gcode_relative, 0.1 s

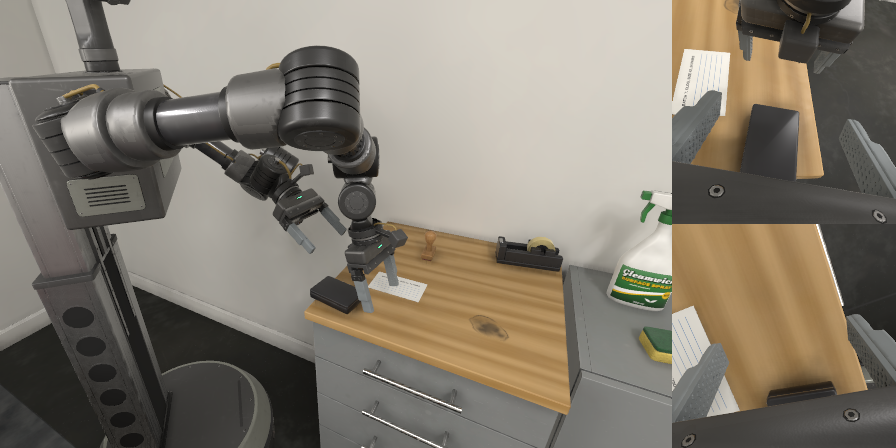R 536 -345 64, 18 -23 -96, -80 -61 0, 96. L 453 -222 147, 47 -70 -54, -83 -56 0, 96. Camera 284 -891 516, 25 86 -44, 96 -29 -2

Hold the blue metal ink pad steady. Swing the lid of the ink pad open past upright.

T2 G91 G1 X2.7 Y-6.9 Z-20.7 A0.4 B0.1 C0.7 S96.0
